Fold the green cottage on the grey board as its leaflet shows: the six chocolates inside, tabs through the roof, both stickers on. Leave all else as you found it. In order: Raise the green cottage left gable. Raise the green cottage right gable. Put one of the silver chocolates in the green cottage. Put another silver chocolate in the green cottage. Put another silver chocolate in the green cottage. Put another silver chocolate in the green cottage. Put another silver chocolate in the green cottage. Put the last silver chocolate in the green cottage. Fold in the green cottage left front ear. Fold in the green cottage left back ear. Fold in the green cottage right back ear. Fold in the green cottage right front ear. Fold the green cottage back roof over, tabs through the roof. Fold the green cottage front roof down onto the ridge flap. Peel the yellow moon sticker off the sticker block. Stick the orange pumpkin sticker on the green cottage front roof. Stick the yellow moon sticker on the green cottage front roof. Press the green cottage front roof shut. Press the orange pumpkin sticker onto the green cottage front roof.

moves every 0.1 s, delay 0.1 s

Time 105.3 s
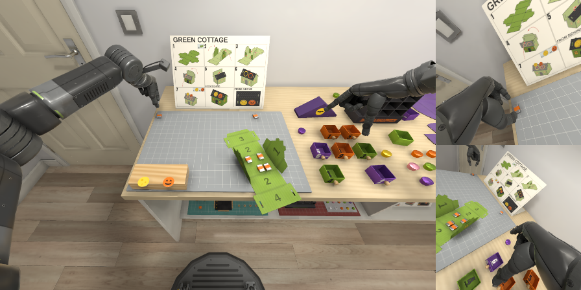C550 R595578339487599493451500587072t515488623i515606624m506544575r490540566l479539560e638554252 L440602393507600501517500401018t515476624i515430625m506457574r490460566l479461560e404558298 E500545

L494514503
hold
hold
hold
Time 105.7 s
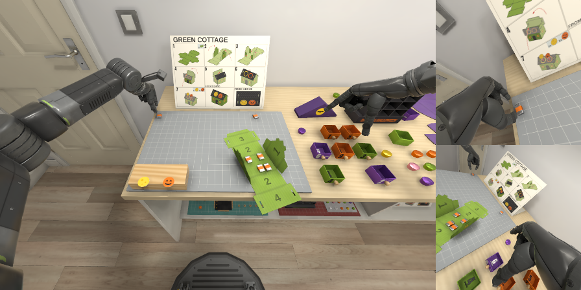C550 R595578339487599493450500587072t515488623i515606624m506544575r490540566l479539560e638554252 L438607394506600502517500401018t515476624i515430625m506457574r490460566l479461560e404559298 E500545

L500506499t500503500i500498500
L500513499500499500500t500507500i500494500
L501517499t500506500
L500517499
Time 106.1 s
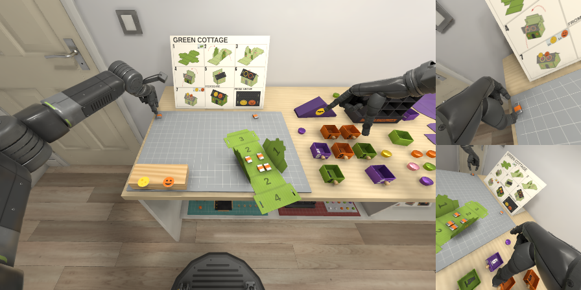C550 R595578339487599493451500587072t515488623i515606624m506544575r490540566l479539560e638554252 L438611394506600502518500402023t515480624i515426626m506457574r490460566l479461560e405561298 E500545

L500515499e502504500
L500513499
L500507499
hold
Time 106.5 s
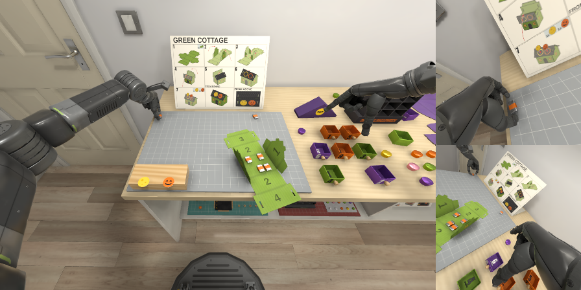C550 R595578339487599493450500587072t515488623i515606624m506544575r490540566l479539560e638554252 L439617394506600502518500402027t515482624i515424625m506457574r490460566l479461560e405564298 E500545

hold
hold
Lt501494500i500505500
hold
Lt500494500i500505500
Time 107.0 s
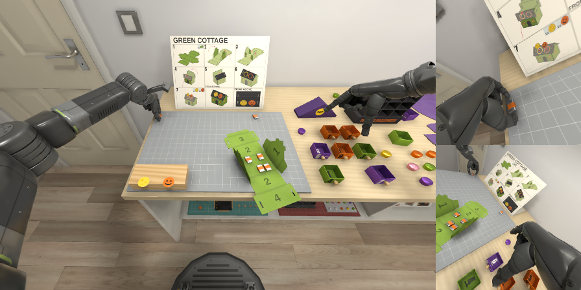C550 R595578339487599493450500587072t515488623i515606624m506544575r490540566l479539560e638554252 L439618394506600502518500402021t515478624i515427626m506457574r490460566l479461560e405564298 E500545

Lt500496500i500505500
Lt500496500i500505500
Li500505500
Lt500496500i500506500
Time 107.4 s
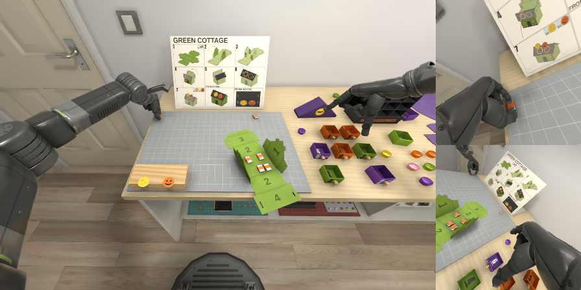C550 R595578339487599493451500587072t515488623i515606624m506544575r490540566l479539560e638554252 L439618394506600502518500402014t515474624i515432626m506457574r490460566l479461560e405564298 E500545

Lt500496500i500506500
Lt500498499i500503499
Lt500494498i501507498m500500498r500500499l500499499
Lt501489497i502511496m500500497r500500497l500500497
Lt501488497
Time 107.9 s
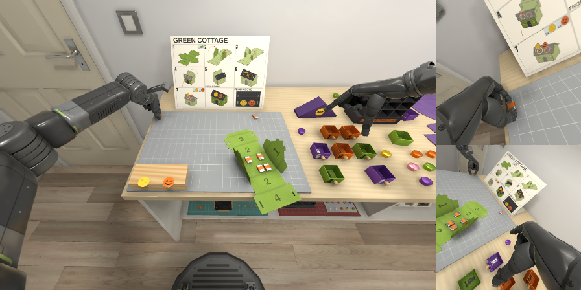C550 R595578339487599493450500587072t515488623i515606624m506544575r490540566l479539560e638554252 L439618394506600502518500402012t515473624i515434625m506457573r490460565l479461559e405563298 E500545

L499496499i501511497m500500497r500500497l501500497
L499490499t501488497m500500497r500500497l501499497
L499481499m500500497
L499473499m500500497r500500497l500500498
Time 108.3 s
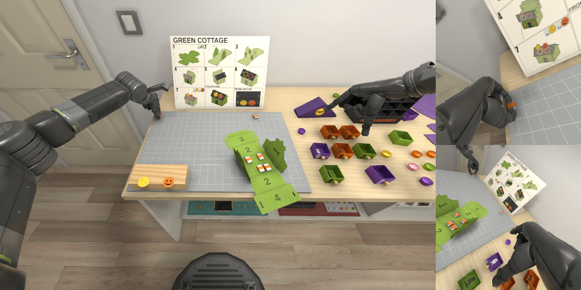C550 R595578339487599493450500587072t515488623i515606624m506544575r490540566l479539560e638554252 L439615394506600502518501402011t515472624i515435625m506457570r491460561l479460555e405562298 E500545

L499474499m500500497r500500497l500500498
L499484499
Lm500500497r499499498l500499498
hold
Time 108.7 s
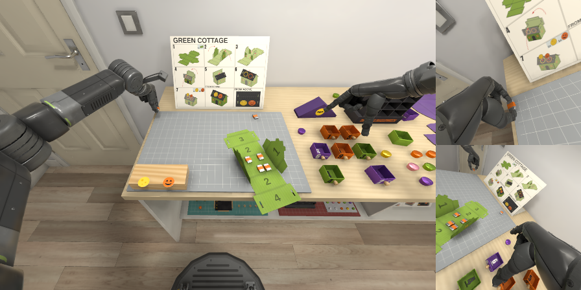C550 R595578339487599493450500587072t515488623i515606624m506544575r490540566l479539560e638554252 L438608394506600502518501402011t515472624i515435625m507457566r491460558l479460553e404559298 E500545

hold
L511493492m500499498r500499499l500499499
L524486484500499499500
L537484477500498500500e501491501
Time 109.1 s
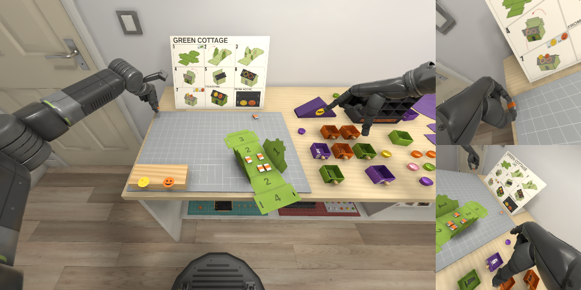C550 R595578339487599493450500587072t515488623i515606624m506544575r490540566l479539560e638554252 L442606392507600502518500402012t515472624i515435625m507456564r490459557l479459552e404559297 E500545

L543489473500497500500m500499499r500499499e504492503
L547493471500498500500e508495505
L547495470499498500500e511497507
L547495470499498500500
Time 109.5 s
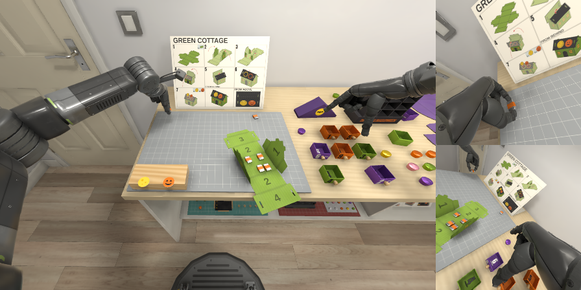C550 R595578339487599493450500587072t515488623i515606624m506544575r490540566l479539560e638554252 L459602382507600502521501402012t515472624i515435625m507455563r490458556l478459551e406556299 E500545

L547497470499498500500
L547497471500498500500
L547498470500498500500
L547499470500498500500e528498512
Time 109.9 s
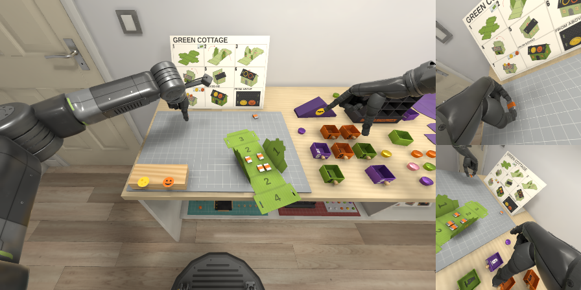C550 R595578339487599493450500587072t515488623i515606624m506544575r490540566l479539560e638554252 L479601370506600502525501403012t515472624i515435625m507455562r490458556l478459551e415556304 E500545

L546500471499498500500e531497512
L547501470499498499500e535499512
L547502470500498499500e538502511
L547503470500498500500e540503509
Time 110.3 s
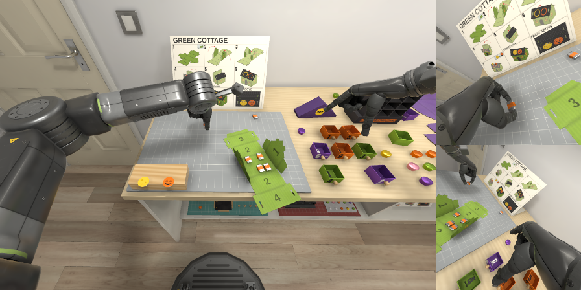C550 R595578339487599493451500587072t515488623i515606624m506544575r490540566l479539560e638554252 L498602358507600502528500404012t515472624i515435625m507455562r490458556l478459551e428556308 E500545

L547505470500498500500e544504508
L546506471500498500500e544505505
L545508471500498500500e546507503
L545511471500498500500e547508500
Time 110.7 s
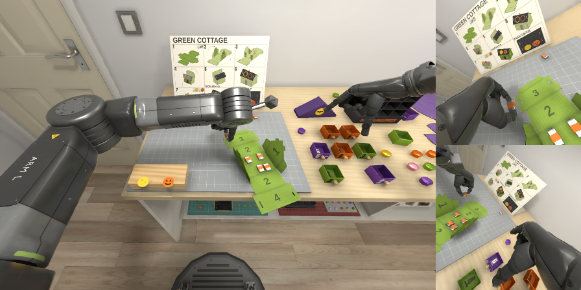C550 R595578339487599493451500587072t515488623i515606624m506544575r490540566l479539560e638554253 L518604346506600503531501405012t515472624i515435625m507455562r490458556l478459551e445558311 E500545

L543516472499498500500e546511497
L534520478e537513495
L523523484500499500500e526514495
L511520492t500489497r500499500e514511497
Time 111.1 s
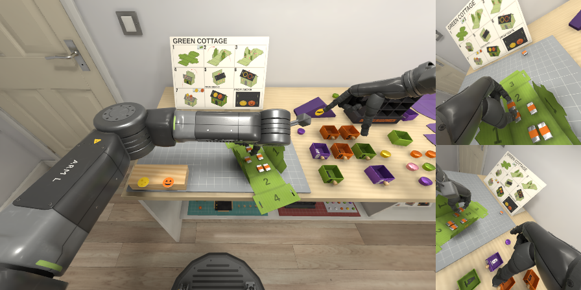C550 R595579340487599493451500587072t515488623i515606624m506544575r490540566l479539560e637554253 L534612337506600502533500406012t515472624i515435625m507455562r490458556l478459551e460563309 E500545

L503513497
L499507500
L499503499
L499501499
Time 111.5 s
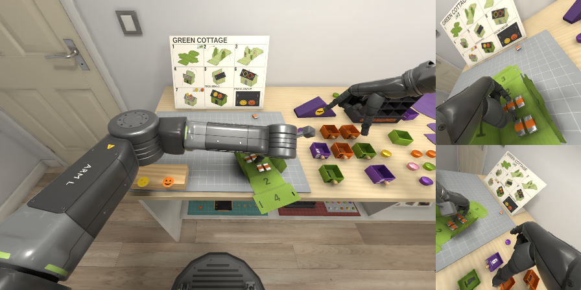C550 R595578339487599493450500587072t515488623i515606624m506544575r490540566l479539560e638554253 L536617335506600502533500406012t515472624i515435625m507455562r490457556l478459551e462565309 E500545

hold
hold
hold
R490495509500501499500t500509502i500495502 Lt500495499i501506499
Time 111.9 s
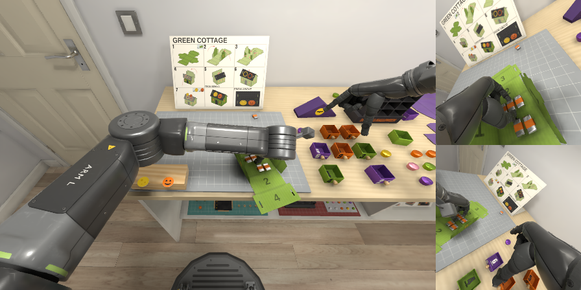C550 R595578339487599493450500587072t515488623i515606624m506544575r490540566l479539560e638554253 L536617335506600502533500406012t515472624i515435625m507455562r490457556l478459551e461565309 E500545

R481493519500503499500t500515502i500489502 Lt500501500i500501500
R471498529501504499500t500515501i500489501 Li500499500
R466506535501504498500i500488500 L499498499t500502500i500499500
R463512538501504498500t500504500i500490500 L499493499t500501500i500498500
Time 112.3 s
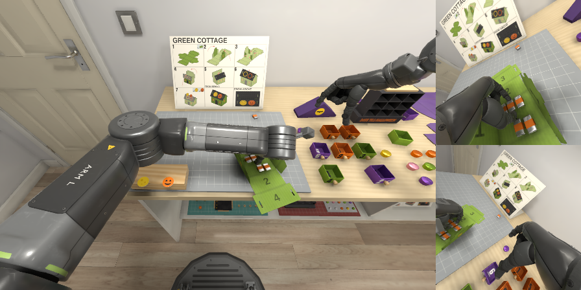C550 R583579352489599494455500589048t515504627i515591625m506544575r490540566l479539560e633555265 L536617335506600502533500406015t515475624i515433626m507455562r490457556l478459551e462565309 E500545

R464514537501504498500i500488500e479503535 L499487499t500502500i500498500
R465516536501504498500t500500498i500488500e477502534 L496476499500501499500
R465517536502504499500t500507499i500491500e474503535 L493466498501503499500t500501500i500498500m500501502r500501502l500501501
R465520536502504499500t500511500 L484458496501507499500m500501507e479466505
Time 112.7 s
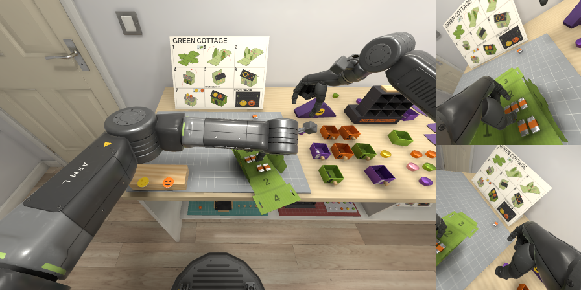C550 R571585366490599495459501591040t515506625i515578626m506544575r490540566l479539560e623556280 L535609335507600502532500405018t515476624i515431626m507455563r490457556l478459551e459561309 E500545

R466521536502504499500t500511500i500498500 L476453495500511499500m500501508r500502506l500502505e468460505
R466522535501504498500t500501500i500496499m500500499 L468453494500515499500m500501507r500501504l500501504
R466524534501504498500t500503500i500492499m500500497r500500498l500500498 L462457493500516499500m500500505
R467525534501504498500i499500500m500499500r501500500l501500500 L457462493500518499500m500501503r500500502l501500502
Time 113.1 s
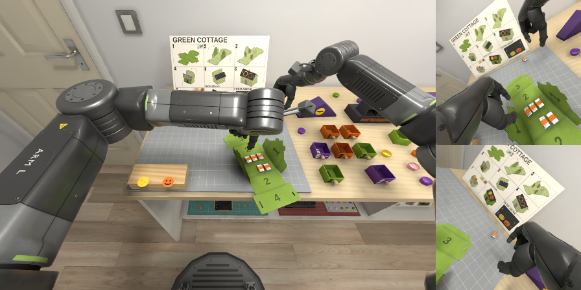C550 R557594381492600496464501593030t515513625i515574625m506544574r490540566l478539559e609558293 L523590333509600502513501401018t515476624i515430626m507457571r490459561l478460556e443548310 E500545

R470527532501504499500i500499500r501500500 L454468492499518499500t500501501m500500502
R475528527501503499500t500502500i500504501m500500502r500500501l500500501 L451473491499519499500m500500502r500500502e434492483
R481527519 L450478491500520498500r500500502l500500502e435502478
R490517510t500501500 L448484491500520498500e434511472
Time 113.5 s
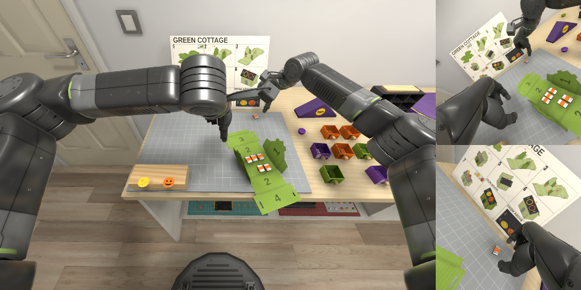C550 R547606392493600497468501595028t515516625i515575626m506543575r490540566l479539559e595563302 L504579330511599499486501401018t514477625i515430626m507457574r490459564l479461557e417545304 E500545

R497507503i500501500 L448492491499520499500r500500502l500500502
L449496491499519499500
L451502491499519499500r500501501
L455506492499516499500
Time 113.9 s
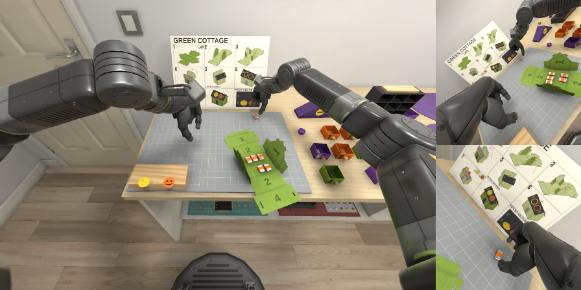C550 R546608394493600497468500595028t515517625i515576626m506544575r490540566l478539560e594563302 L483578327512599495460500408019t514477625i515430626m507457574r490459566l479461559e393551289 E500545

L463509494499513499500
L478506496
L492502498500503500500
hold
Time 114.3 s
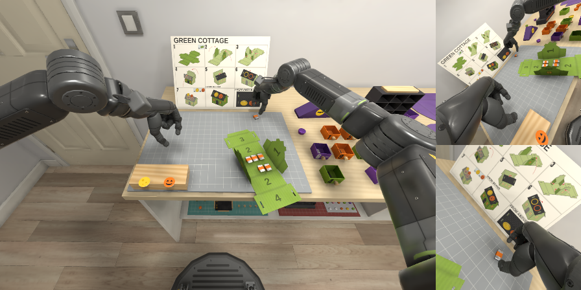C550 R547608394493600497468500595028t515517625i515576626m506544575r490540566l478539560e594564302 L473581325512599493449500414019t514477625i515430626m507457574r490460566l479461559e384555279 E500545

hold
hold
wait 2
R501499499 L501499499
R502499499
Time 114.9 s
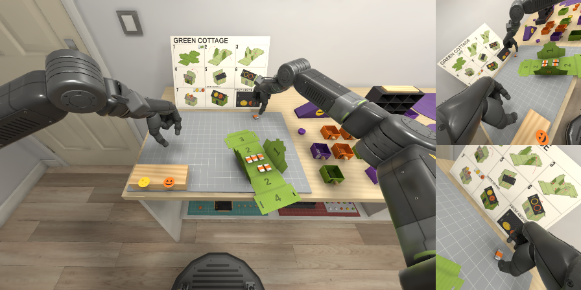C550 R546608394493600497468500595028t515517625i515576626m506544575r490540566l478539560e594564302 L473581325512599493449500414019t514477625i515430626m507457574r490460566l479461559e384555279 E500545

hold
L501499499
hold
hold
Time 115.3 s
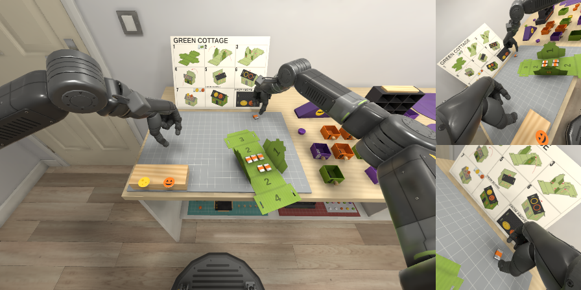C550 R547608394493600497468500595028t515517625i515576626m506544575r490540566l478539560e594564302 L473581325512599493449500414019t514477625i515430626m507457574r490460566l479461559e384555279 E500545

R500505498500502500500
R500512498501504500500
R501516499
R501515500500502500500
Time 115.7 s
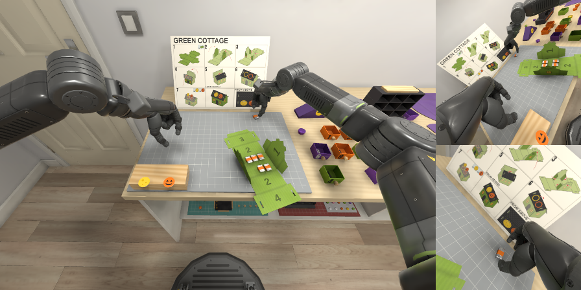C550 R547613394493600498472500596028t515517625i515576626m506544575r490540566l478539560e595566302 L473581325512599493449500414019t514477625i515430626m507457574r490460566l479461559e384555280 E500545

R500515499
R500514499500500500500
R500508499
hold
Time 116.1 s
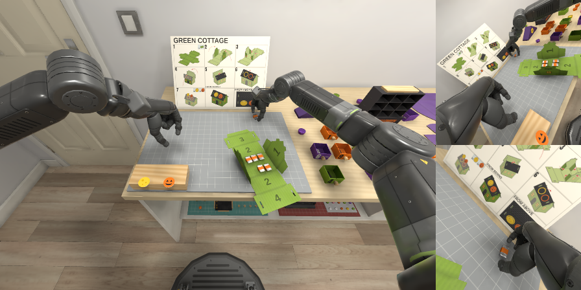C550 R547618394493600498472500596028t515517625i515576626m506544575r490540566l478539560e594568302 L473581325512599493449500414019t514477625i515430626m507457574r490460566l479461559e384555279 E500545

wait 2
Rt500503500i500496500
R501499499t500506500i500494500
hold
Rt500505500i500494500
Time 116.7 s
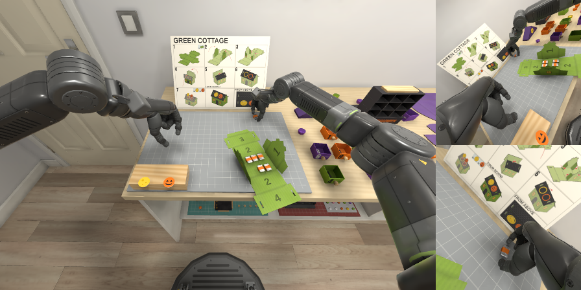C550 R547618394493600498472500596021t515521625i515571626m506544575r490540566l478539560e594568302 L473581325512599493449500414019t514477625i515430626m507457574r490460566l479461559e384555279 E500545

Rt500504500i500494500
Rt500504500i500493500
Rt500505500i500493500
Rt499505500i500493500
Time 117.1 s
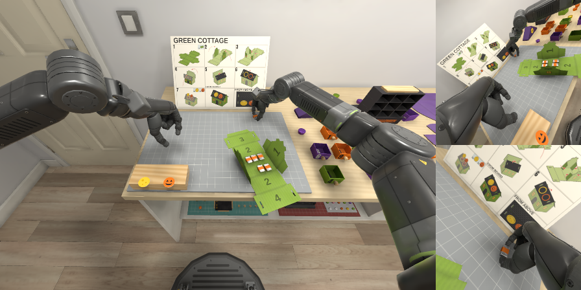C550 R547618394493600498472500596015t515525625i515566626m506544575r490540566l478539560e594568302 L473581325512599493449500414019t514477625i515430626m507457574r490460566l479461559e384555279 E500545

Rt500503499i501495498m500500499
Rt500507498i501491497m500500498r500500499l501500499
Rt501511497i502488496m500500497r500500497l501500497
Rt501513497m500500497
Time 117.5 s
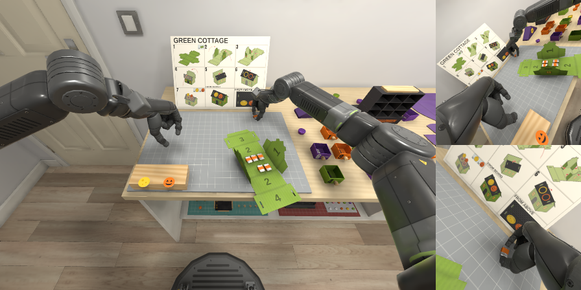C550 R547618394493600498472500596013t515526624i515564625m506544573r490540565l479539558e594568302 L473581325512599493449500414019t514477625i515430626m507457574r490460566l479461559e384555279 E500545

R500498499i501488497m500500497r500500497
R500493499m500500497r500500497l501500498
R500486499m500500497l501500498
R500476499m500500497r500500497l500500498e502486502
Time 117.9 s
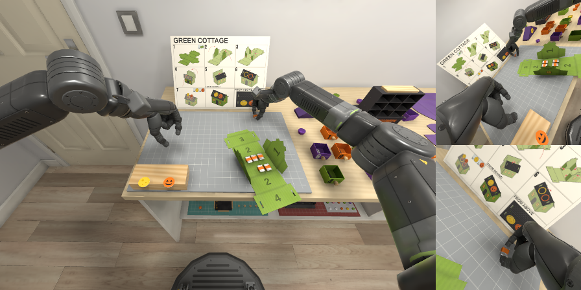C550 R547616393493600498472500596012t515526624i515563626m507544569r490540561l479539555e594567302 L473581325512599493449500414019t514477625i515430626m507457574r490460566l479461559e384555279 E500545

R500471499m500500497r500500497l500500498
R501478499 L500499499
Rm500500497r500501497l500501498
R500498499
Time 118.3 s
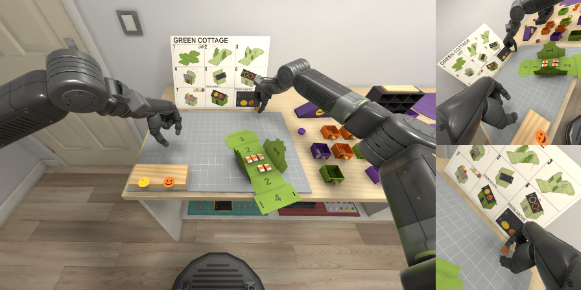C550 R547608393493600498472500596012t515526624i515563626m507544566r490540558l479540553e595563302 L473581325512599493449500414019t514477625i515430626m507457574r490460566l479461559e384555280 E500545

hold
Rm500501498r499501499l500501499
R499495493
R498487482
R496483469500499500500m500500499r500502499l500501499
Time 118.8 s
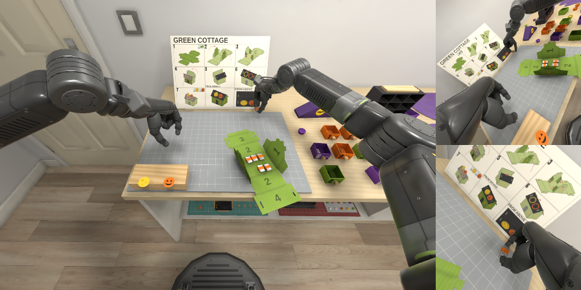C550 R546606390493600498472500596013t515526624i515563626m507545563r490541557l478541552e598562301 L473581325512599493449500414019t514477625i515430626m507457574r490460566l479461559e384555279 E500545

R494485458
R493490451500499500500
R492493448500499500500e528497481
R492496447499498500500e525497481
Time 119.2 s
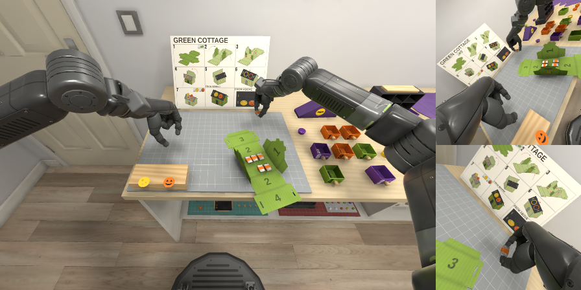C550 R544602375493600499471499596013t515526624i515563626m507545563r490543556l478542551e609561294 L473581325512599493449500414019t514477625i515430626m507457574r490460566l479461559e384555279 E500545

R491498447e522498482
R491500448
R492503448499499500500
R492505448
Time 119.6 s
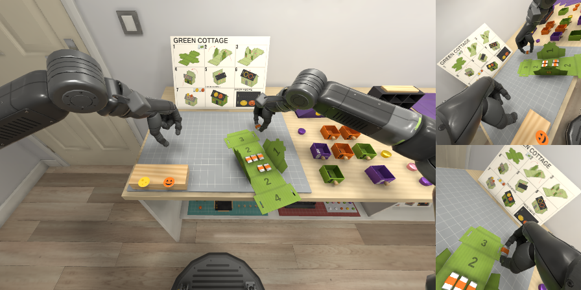C550 R540601354493600498469499595013t515526624i515563626m507545563r490543556l478542551e618561286 L473581325512599493449500414019t514477625i515430626m507457574r490460566l479461559e384555280 E500545

R492507447499498500500
R492511450
R492516450499498500500e509506488
R493521459e506508491
